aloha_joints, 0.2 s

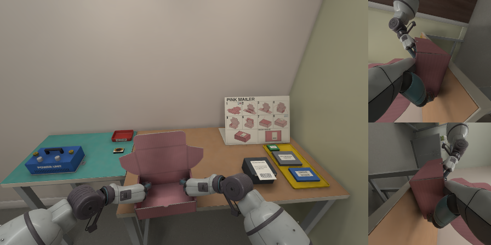R joints 42 23 -37 104 60 -51 -90, 687 61 41, 70 29 -66, -32 94 7, 3, tips 16 48 151, 31 71 154, 6 73 154. L joints 16 53 -16 118 57 -29 -70, 628 282 36, 76 8 -65, -18 98 -9, 5, tips 20 -41 153, 30 -66 154, 6 -66 154. Torso joints 497. Base. Head 9 32. Camera 193 14 685, 83 14 -53, 16 -99 0
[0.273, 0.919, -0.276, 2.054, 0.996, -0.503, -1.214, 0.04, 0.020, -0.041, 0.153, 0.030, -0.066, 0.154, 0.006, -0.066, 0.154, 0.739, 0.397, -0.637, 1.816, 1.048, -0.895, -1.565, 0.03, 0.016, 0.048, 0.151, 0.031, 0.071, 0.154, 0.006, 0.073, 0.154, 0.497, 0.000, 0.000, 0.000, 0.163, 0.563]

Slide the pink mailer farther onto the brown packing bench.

[0.354, 0.928, -0.332, 1.988, 1.071, -0.498, -1.265, 0.00, 0.021, -0.050, 0.151, 0.030, -0.061, 0.152, 0.006, -0.064, 0.153, 0.767, 0.372, -0.642, 1.758, 1.063, -0.875, -1.591, 0.00, 0.024, 0.071, 0.142, 0.029, 0.056, 0.148, 0.006, 0.065, 0.150, 0.497, 0.000, 0.000, 0.000, 0.162, 0.563]
